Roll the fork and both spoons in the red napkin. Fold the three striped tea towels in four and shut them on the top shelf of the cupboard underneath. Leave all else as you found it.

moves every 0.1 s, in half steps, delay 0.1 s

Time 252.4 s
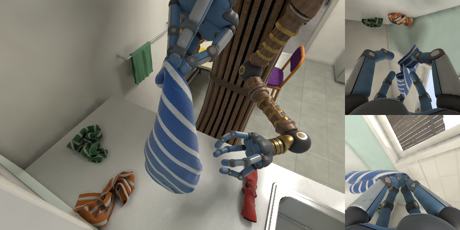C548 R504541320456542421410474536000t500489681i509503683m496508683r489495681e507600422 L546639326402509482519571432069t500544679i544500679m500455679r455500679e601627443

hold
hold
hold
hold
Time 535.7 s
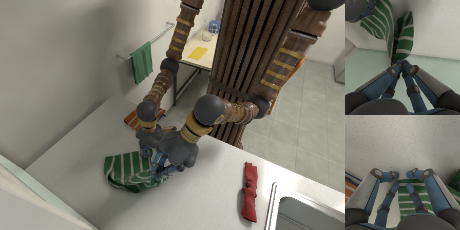C548 R477692365500600499444499417034t500474679i528500679m499527679r473500679e498637466 L491641313450583474583554511003t500508683i509499683m499486683r492498683e595636388

R499500497t500505500i495500500m501496500r506500500
R499500497t500505500i494500500m500496501r506501500
R499500497t500505500i494500500m500496501r506501500
R498500495t500505500i494500499m500495500r506501499
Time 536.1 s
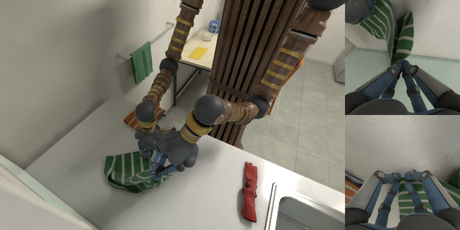C548 R476692364500600500444499417021t500481679i521500679m501521679r480499680e497637465 L491641313450583474583554511003t500508683i509499683m499486683r492498683e595636388

R500500496t500505500i494500499m499495500r507501499
R499500497t500505500i494500500m499495500r507501499
R499500497t500505499m499496500
R499500497t500505500i495500500m499495500r506500499
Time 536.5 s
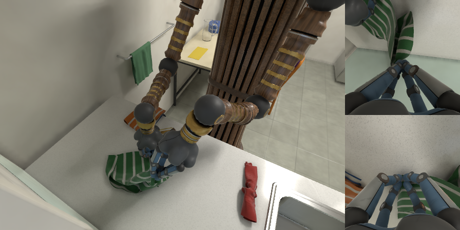C548 R475692362500600500444499417008t500487679i515500679m501515679r486500679e496636464 L491641313450583474583554511003t500508683i509499683m499486683r492498683e595636388

R497500497t500505500i494500499m499495500r506500499
R497500497t500505500i494500499m500495500r506500499e486490492
R497500497t500507499i493501499m500495500r507500500
Rt500509499i491500500m500494500r509500500
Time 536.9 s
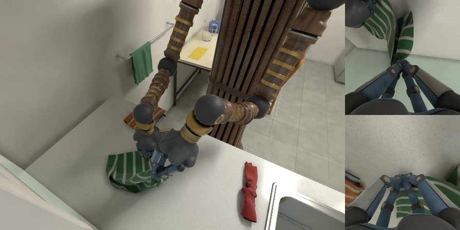C548 R475692362500600500444500417002t500490681i513500681m500511679r488500680e494635464 L491641313450583474583554511003t500508683i509499683m499486683r492498683e595636388

Ri490500500m500492501r510500499
Ri489500498m500491500
Rt500510495i490500495m500491495r510500495
R502508501t500514494i485501493m500489492r515501493
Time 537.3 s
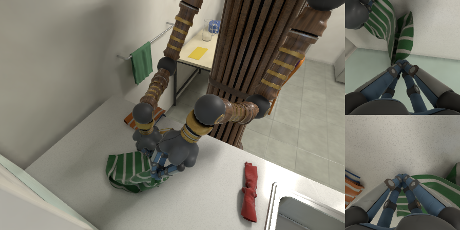C548 R474691361500600499444499417001t500489684i511499684m500509683r489499684e494635463 L491641313450583474583554511003t500508683i509499683m499486683r492498683e595636388

Ri485501493
hold
Rm500489494
hold
hold
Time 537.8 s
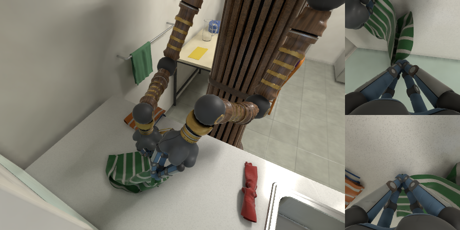C548 R474691361500600500444500417000t500490684i510500684m500510682r490500684e494635463 L491641313450583474583554511003t500508683i509499683m499486683r492498683e595636388

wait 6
R502502501t500517492i480500490m500483491r520500490
R502498501t500523488i472500484m500475485r529500484
R501490503t500525486i467500481m500471482r533500481
R501482503t500525486
R499478504
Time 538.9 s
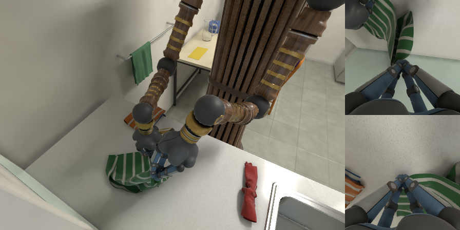C548 R474690361500600500444500417000t500492683i510501684m500510682r490501684e494635463 L491641312450583474583554511003t500508683i509499683m499486683r492498683e595636388

R499480504
R499480504
R497480503
R497480503
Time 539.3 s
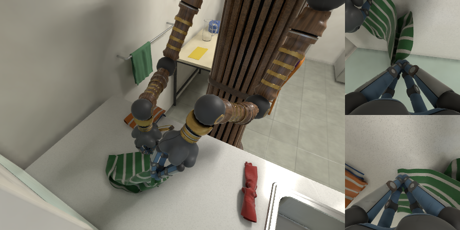C548 R474686362500600499444499417000t500492683i510501684m500510682r490501684e493635463 L491641313450583474583554511003t500508683i509499683m499486683r492498683e595636388

R499480504
R499482504t500505497i495499496m500496497r506499497
R499486504t500502496i497500495m501497497r503500495
R499490502
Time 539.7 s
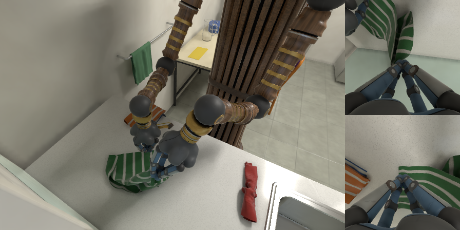C548 R473682362500600499444499417000t500491683i511501684m500510682r490501684e492634463 L491641313450583474583554511003t500508683i509499683m499486683r492498683e595636388

R501492503t500503496r504501495
Rt500504497i494500496m501495497r505501496
R502498501t500505496i491500495m501493495r508500495
Rt500506496i490500495m500492495r510500495
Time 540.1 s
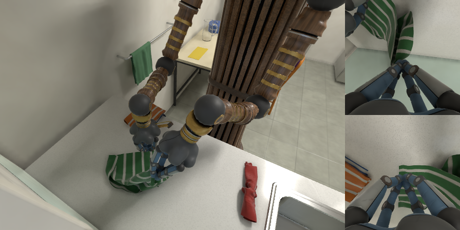C548 R473681362500600499444499417002t500490681i513500682m501511681r488501682e492634463 L491641313450583474583554511003t500508683i509499683m499486683r492498683e595636388

Ri490500495
Rm500492496
Ri491500495r509500495
hold
hold
hold
Ri491499495r508500495
Rt500505497i492499495m499493496r508499495
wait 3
Ri492500496
R504502500t500501498i496500497m500498497r504499497
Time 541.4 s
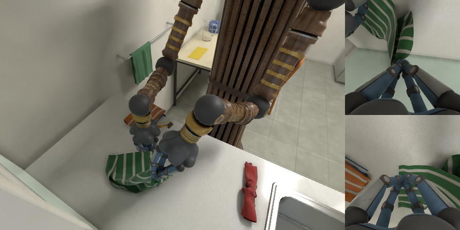C548 R473681362500600500444500417001t500490680i512500680m500510680r488500680e492634462 L491641313450583474583554511003t500508683i509499683m499486683r492498683e595636388

R509504499t500487500i511500499m500512500r489499499
R511506498t500476500i525500499m500527500r475499499
R512506496t500474500i528500499m500529500r472500499
R512506496t500481499i521500500m500521500r479500500
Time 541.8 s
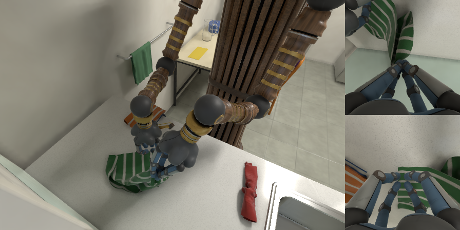C548 R474682361500600500444500417032t500474680i525500679m500525679r475500679e492634462 L491641313450583474583554511003t500508683i509499683m499486683r492498683e595636388

R510504497t500491499i510500500r490500500
R510504497t500497500i503500500m500503500
R510506497
R511506498t500501500i499500500m500499500r501500500
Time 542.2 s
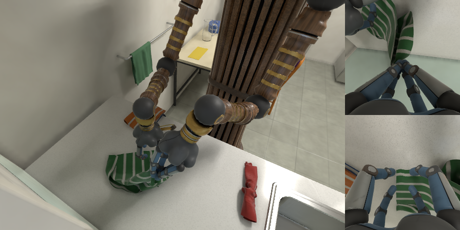C548 R476683360500600500444500417060t500460679i540500679m500540679r460500679e493634462 L491641313450583474583554511003t500508683i509499683m499486683r492498683e595636388

R511506498
R510506495
R510506495i499500500
R510504497t500501500i499500500m500499500r501500500
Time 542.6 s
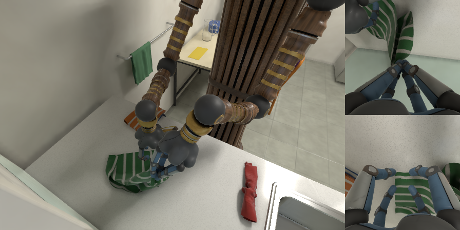C548 R478685359500600500444500417058t500461679i539500679m500539679r461500679e494634461 L491641313450583474583554511003t500508683i509499683m499486683r492498683e595636388

R511504498
R511506498
R510506497
R510504497
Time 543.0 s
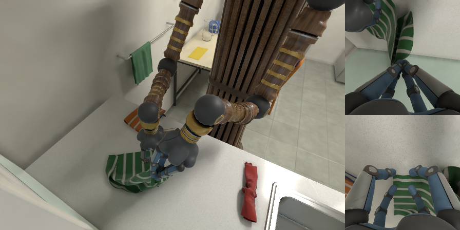C548 R480687358500600500444500417056t500462679i538500679m500538679r462500679e495634461 L491641313450583474583554511003t500508683i509499683m499486683r492498683e595636388

R510504497
hold
R504500501
hold
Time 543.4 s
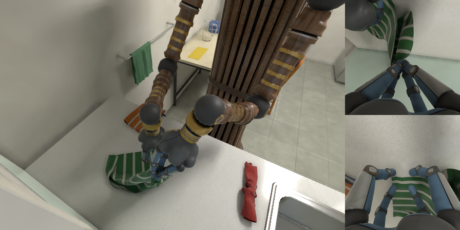C548 R482688358500600500444500417056t500462679i538500679m500538679r462500679e495634460 L491641313450583474583554511003t500508683i509499683m499486683r492498683e595636388

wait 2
R502502501
R502506501
R501510503
R501512503
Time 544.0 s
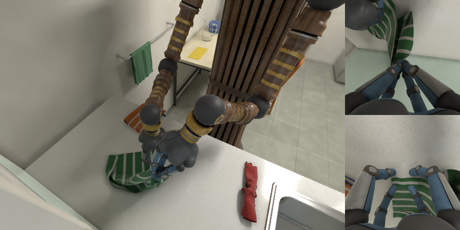C548 R482689358500600500444500417056t500462679i538500679m500538679r462500679e495634460 L491641313450583474583554511003t500508683i509499683m499486683r492498683e595636388

R502512501
R502510501
R501508503
R501504503
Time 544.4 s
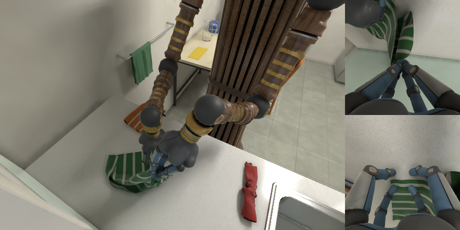C548 R482692358500600500444500417056t500462679i538500679m500538679r462500679e496635460 L491641313450583474583554511003t500508683i509499683m499486683r492498683e595636388

R501502503
hold
hold
hold
hold
hold
Rr499500501
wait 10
Rr498500501
hold
hold
hold
hold
hold
hold
Ri499500500m500499500r499500501
Rt500504500i495500500m500495500r504500500
hold
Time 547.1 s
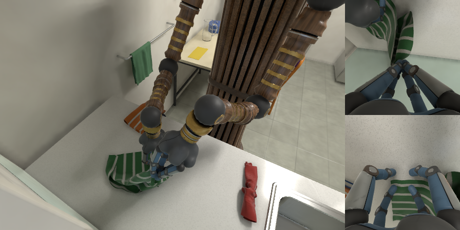C548 R482692358499600500444499417056t500462679i538500679m500538679r463500679e496635461 L491641313450583474583554511003t500508683i509499683m499486683r492498683e595636388

R500500500t500504500i495500500m500495500r505500500
Rt500504500i495500500m500495500r504500500
Rt500504500i495500500m500495500r504500500
Rt500504500i495500500m500495500r504500500
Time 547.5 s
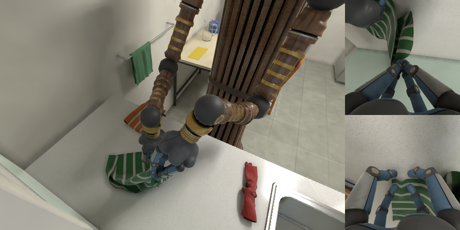C548 R481692358500600500444500417044t500468679i532500679m500532679r468500678e496635460 L491641313450583474583554511003t500508683i509499683m499486683r492498683e595636388

Rt500504500i495500500m500495500r504500500
Rt500504500i495500500m500495500r504500501
Rt500504500i495500500m500495500r504500501
Rt500504500i495500500m500495500r504500500
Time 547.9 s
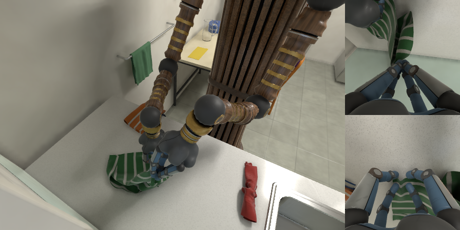C548 R481692358500600500444499417035t500472679i527500679m500527679r472500678e496635460 L491641313450583474583554511003t500508683i509499683m499486683r492498683e595636388

Rt500504500i494500500m500495500r505500500
Rt500504500i494500500m500494500r505500500
Rt500504500i494500499m500494499
Rt500505500i494500499m500494499r504500500
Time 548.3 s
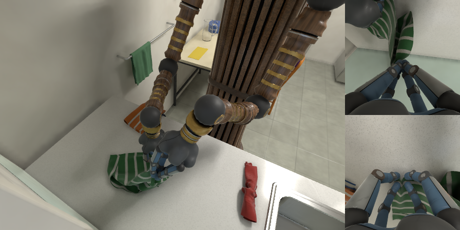C548 R481692357500600500444499417023t500478679i520500679m500520679r479500679e496635460 L491641313450583474583554511003t500508683i509499683m499486683r492498683e595636388

Rt500505500i494500500m500494500r504500500
Rt500505500r504500500
Rt500505500i495500500m500495500r504500501
Rt500505500i493501499m500493499r504500500
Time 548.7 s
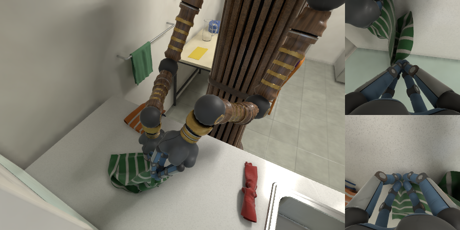C548 R481692357500600499444499417013t500484679i515499680m500516680r483500679e496635460 L491641313450583474583554511003t500508683i509499683m499486683r492498683e595636388

Rt500505500i493501499m501493499r505500500
Rt500505500i492501499m501494499r506500500
Rt500507499i497501498m501497498r507501499
Rt500508498r506501498
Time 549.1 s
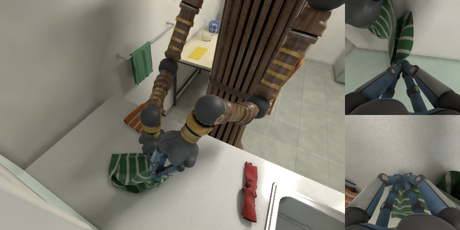C548 R481691357500600499444499417009t500486681i513499682m499515682r485499681e496635460 L491641313450583474583554511003t500508683i509499683m499486683r492498683e595636388

R501506503t500506496i490501495m500490495r507500496
Rt500507496i486500494m500485494r510500495
hold
Rt500507496
R500506504
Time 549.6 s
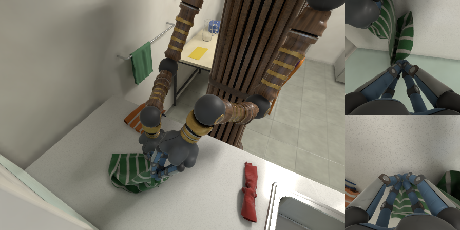C548 R481691357500600499444499417007t500487681i514499682m500514682r486499681e496635460 L491641313450583474583554511003t500508683i509499683m499486683r492498683e595636388

hold
R499506504i486501493
hold
hold
R497504503
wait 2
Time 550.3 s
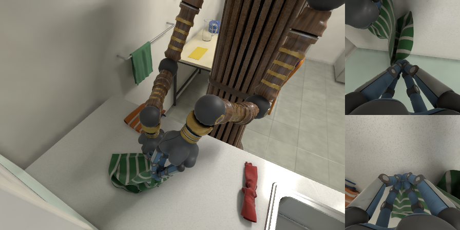C548 R481691357500600499444499417007t500487680i514498682m500513682r487498681e496635460 L491641313450583474583554511003t500508683i509499683m499486683r492498683e595636388

hold
R497504501
hold
R497504503
hold
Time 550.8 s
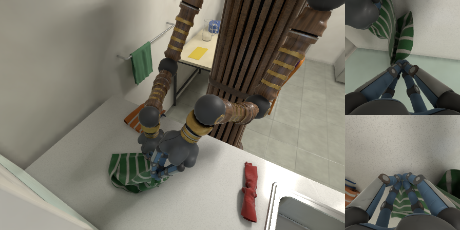C548 R481691357500600499444499417007t500487680i514498682m500513682r487498681e495634460 L491641313450583474583554511003t500508683i509499683m499486683r492498683e595636388

R497504501
R497504501
hold
R497504501
hold
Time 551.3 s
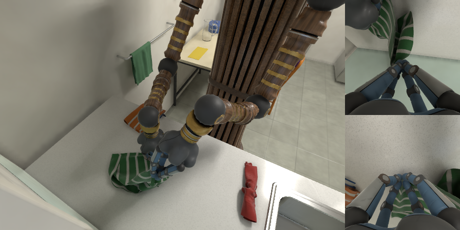C548 R480691357500600499444499417007t500487680i514498682m500513682r487498681e495634460 L491641313450583474583554511003t500508683i509499683m499486683r492498683e595636388

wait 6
R499504502
hold
hold
hold
R499504502
hold
hold
hold
hold
R499500502
R499494502t500512494i481502490m500482490r515502491
R499488502t500517490i473502484m500475484r522502486
R499480502499500502500t500519489i470501482m500472482r526502484e488494498
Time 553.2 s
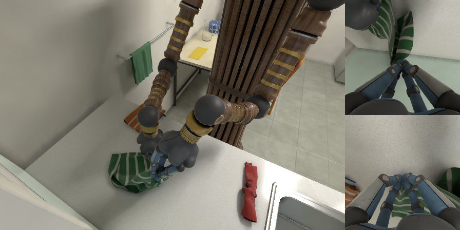C548 R479691357500600500444500417004t500489680i513501681m501512681r487498680e495634460 L491641313450583474583554511003t500508683i509499683m499486683r492498683e595636388

R499478502497500503500r525502484
R497478501i472498482
R495480502497500503500t500516490
R493480502495500502500
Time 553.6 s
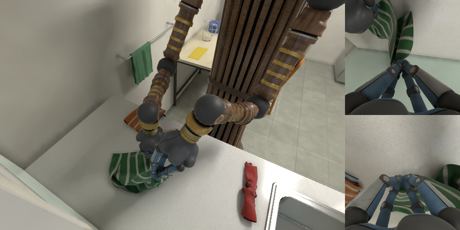C548 R479687357499600498444498417002t500490679i511502681m502512681r488498680e494634461 L491641313450583474583554511003t500508683i509499683m499486683r492498683e595636388

R496480500495500502500
R496480500495500502500
R496480500495500502500
R496480500497500503500
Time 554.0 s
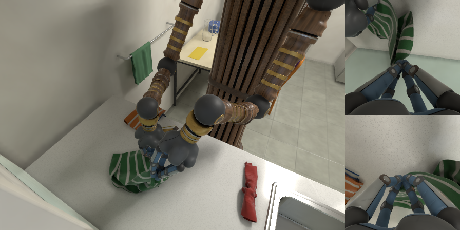C548 R477682357497600494444493418002t500490679i511502681m502512681r488498680e494635462 L491641313450583474583554511003t500508683i509499683m499486683r492498683e595636388

R496482500497500503500
R496484500497500503500
R497488501497500501500
R499492502497500501500
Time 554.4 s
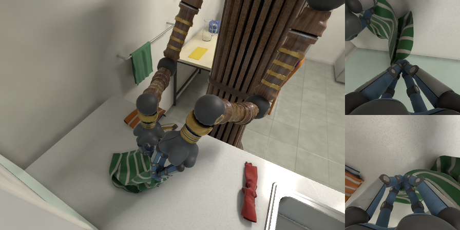C548 R476679356495599491444490418002t500490679i511502681m502512681r488498680e494635463 L491641313450583474583554511003t500508683i509499683m499486683r492498683e595636388

hold
hold
hold
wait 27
R499490502497496503500 L510496502496500499500
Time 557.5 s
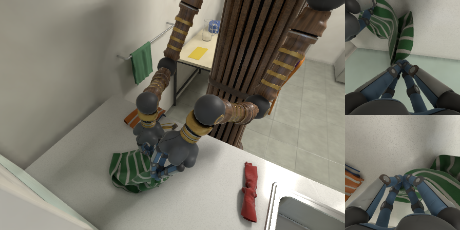C548 R476678356494599490444489418002t500490679i511502681m502512681r488498680e494635463 L491641313450583474583554511003t500508683i509499683m499486683r492498683e595636388

R499478502496490505500 L522494500494498498500
R497466503493486508500 L535492498494496500500
R495460502491482512500 L544490497492496499500
R495458502491480514500 L548488499491496496500
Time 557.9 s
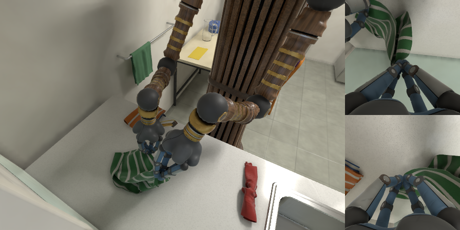C548 R475674356492599487450484415002t500490679i511502681m502512681r488498680e494636465 L495640312451582471584554511003t500508683i509499683m499486683r492498683e597637390

R495456502489480513500 L546488498491496496500
R493456502489480513500 L546492498493496497500
R493456502491480514500e489500513 L546490498493496497500
R493458502491480512500 L546490496493494497500
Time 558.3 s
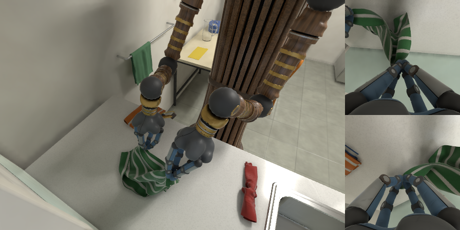C548 R473665356485596477466473410002t500490679i511502681m501512681r488498680e495637468 L505638311453581464584553510003t500508683i509499683m499486683r492498683e602640393

R495458502489478511500 L545488496491494496500
R496458500489478513500 L545490500491496496500
R495456502491480514500 L545492504493496497500
R497458501492482514500 L546492503493494497500
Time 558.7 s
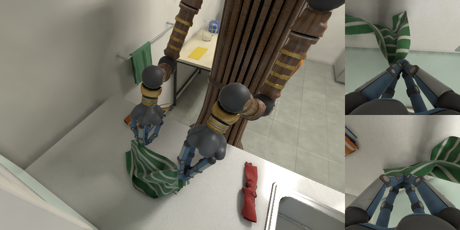C548 R471655356481592467483463408002t500490679i511502681m501512681r488498680e494638472 L514636310457579457585551509003t500508683i509499683m499486683r492498683e606642397

R498460499491482518500 L546490503493494495500
R499462497493480519500 L546492503493494495500
R498460499493480519500 L545492504493496497500
R498460499493482519500 L545492504493496497500
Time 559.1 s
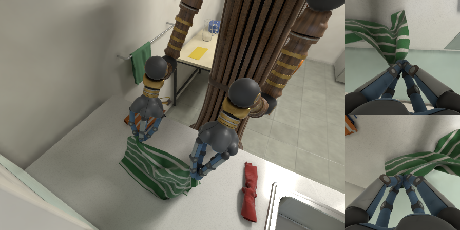C548 R470647355475587458501457410002t500490679i511502681m501512681r488498680e494638474 L524634311461578452586550510003t500508683i509499683m499486683r492498683e611644402

R498460499491482518500 L547492505493494497500
R498460499490482520500e495500513 L546492503493494497500
R498462499493482519500 L544492504493494495500
R498466499494484517500 L540492502495496496500
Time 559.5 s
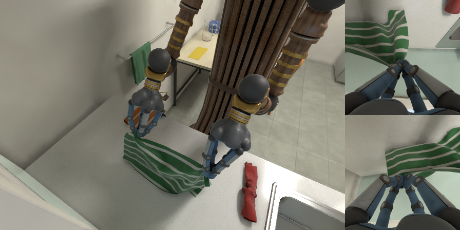C548 R469638354470580449520453414002t500490679i511502681m501512681r488498680e494639477 L534632311464576446587549510003t500508683i509499683m499486683r492498683e616646407

R498472499492486514500 L533494502494496498500
R500480500495490509500 L525494501
R502484501498494506500 L518496503498498499500
R502492501499496504500
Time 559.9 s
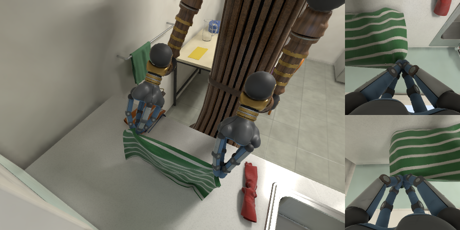C548 R469631353468575442534452419002t500490679i511502681m502512681r488498680e494639479 L542631311467575442587548511003t500508683i509499683m499486683r492498683e619646410

hold
L502498501
hold
hold
